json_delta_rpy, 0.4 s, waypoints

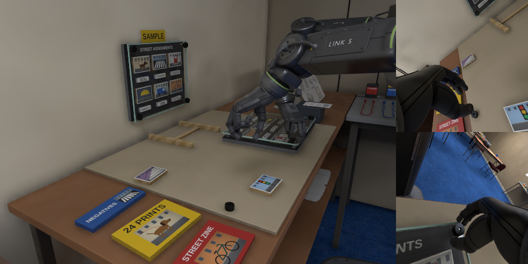R 371 3 59, 1 -1 -100, -56 83 -1, 29, tips 12 18 104, 20 60 105, 6 61 105, -8 35 50, -18 34 45. L 481 322 171, 0 0 -100, -100 0 0, 25, tips 12 -20 104, 20 -58 106, 5 -59 105, -8 -34 55, -18 -33 50. Base. Camera 391 951 394, 30 -90 -32, -95 -31 -2

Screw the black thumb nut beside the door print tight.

{"right": {"position": {"x": -0.2, "y": 1.5, "z": 1.8}, "rotation": {"roll": 0.4, "pitch": 0.5, "yaw": 46.6}, "grip": 0.32, "thumb": {"thumb_x": 0.4, "thumb_y": 1.9, "thumb_z": 0.0}, "index": {"index_x": -0.3, "index_y": -1.5, "index_z": 0.0}, "middle": {"middle_x": 0.0, "middle_y": -2.5, "middle_z": 0.0}, "ring": {"ring_x": 0.0, "ring_y": -0.4, "ring_z": 3.9}, "little": {"little_x": 0.9, "little_y": -0.5, "little_z": 2.7}}, "left": {"position": {"x": 0.3, "y": 0.2, "z": -0.2}, "thumb": {"thumb_x": -0.1, "thumb_y": -0.2, "thumb_z": 0.0}, "middle": {"middle_x": 0.0, "middle_y": 0.0, "middle_z": 0.6}, "little": {"little_x": 0.2, "little_y": -0.1, "little_z": -0.5}}}
